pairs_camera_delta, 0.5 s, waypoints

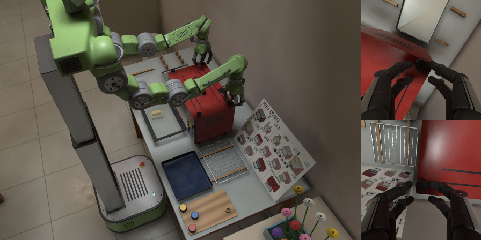R 266 -91 1597, 4 64 77, -50 -65 57, 32, tips 19 -24 146, 18 24 146, -18 24 146, -18 -24 147. L 126 -328 1802, 4 64 77, 71 -56 43, 31, tips 19 23 146, 18 -24 146, -18 -24 146, -18 24 146. Base. Camera 1442, -5 -64 -77

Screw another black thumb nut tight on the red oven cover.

R: position x=-16 y=-6 z=+6 rotation rx=-2.9 ry=-41.4 rz=-49.7 grip=-1 thumb thumb_x=+0 thumb_y=+0 thumb_z=+0 index index_x=+0 index_y=+0 index_z=+0 middle middle_x=+0 middle_y=+0 middle_z=+0 ring ring_x=+0 ring_y=+0 ring_z=+0 | L: position x=+4 y=-13 z=+11 rotation rx=-3.0 ry=-41.3 rz=-49.7 grip=+1 thumb thumb_x=+0 thumb_y=+0 thumb_z=+0 index index_x=+0 index_y=-1 index_z=+0 middle middle_x=+0 middle_y=+0 middle_z=+0 ring ring_x=+0 ring_y=+0 ring_z=+0 | base forward=+0 left=+0 turn_left=+0.0
